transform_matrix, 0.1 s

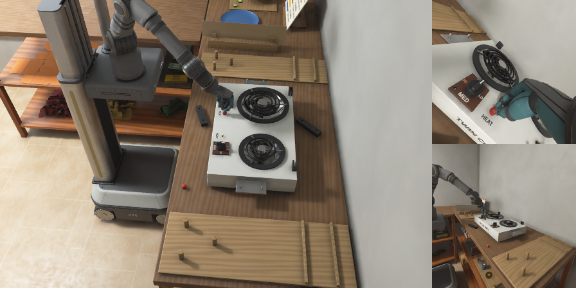R 489 -231 111, 0 0 -100, 100 0 0, 0, tips 13 34 105, 18 44 105, 3 43 105. Base. Camera 562 -1340 1140, -6 67 -74, 100 9 0
matrix: 0.002 1.000 -0.002 0.489 1.000 -0.002 -0.003 -0.231 -0.003 -0.002 -1.000 0.111; gripper: 0.000; thumb: 0.013 0.034 0.105; index: 0.018 0.044 0.105; middle: 0.003 0.043 0.105
base: 0.000 0.000 0.000

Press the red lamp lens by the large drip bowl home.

matrix: 0.002 1.000 -0.002 0.489 1.000 -0.002 -0.004 -0.230 -0.004 -0.002 -1.000 0.106; thumb: 0.015 0.055 0.094; index: 0.016 0.030 0.099; middle: 0.004 0.035 0.101
